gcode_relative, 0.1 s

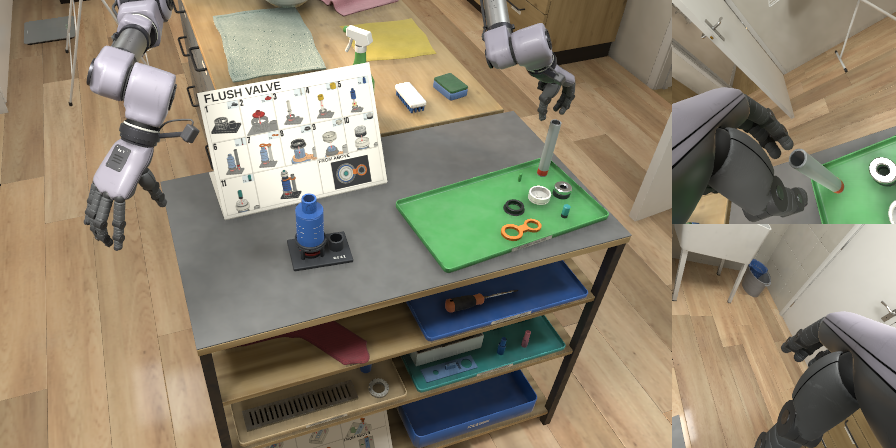R 704 -141 1159, 0 0 -100, 87 -50 0, 96, tips 15 -12 123, 26 105 124, 5 106 125, -16 106 122, -40 102 103. L 193 692 1054, 1 0 -100, 58 -82 1, 41, tips 14 -19 125, 23 -75 125, 5 -74 125, -11 -40 66, -27 -37 60. Base. Camera 1513 218 1916, -73 -2 -68, -3 100 0

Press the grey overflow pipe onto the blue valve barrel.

T2 G91 G1 X-2.5 Y3.9 Z-1.3 A0.1 B0.1 C0.4 S40.9
